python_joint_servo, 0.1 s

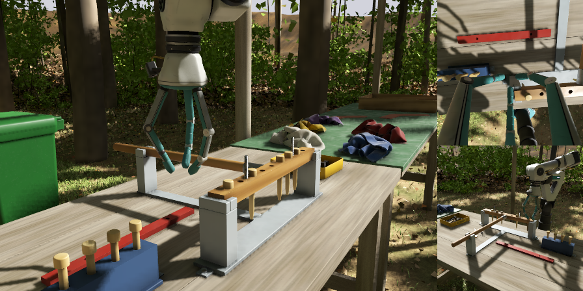R joints 121 -19 104 113 70 73 -92, 494 -469 182, 3 -5 -100, -100 -6 -2, 30, tips 0 -21 200, 18 11 199, -18 11 199. Torso joints 316. Base. Camera 636 206 369, -29 -93 -21, -95 30 -1
arm.servo_j([2.103, -0.335, 1.818, 1.975, 1.215, 1.275, -1.605])
arm.gripper.move(0.030)
arm.move_thumb(0.000, -0.021, 0.200)
arm.move_index(0.018, 0.011, 0.199)
arm.move_middle(-0.018, 0.011, 0.199)
torso.move(0.316)
base.move(0.000, 0.000, 0.000)

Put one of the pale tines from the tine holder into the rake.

arm.servo_j([2.052, -0.359, 1.871, 1.787, 1.213, 1.348, -1.472])
arm.gripper.move(0.029)
arm.move_thumb(0.000, -0.020, 0.199)
arm.move_index(0.018, 0.010, 0.199)
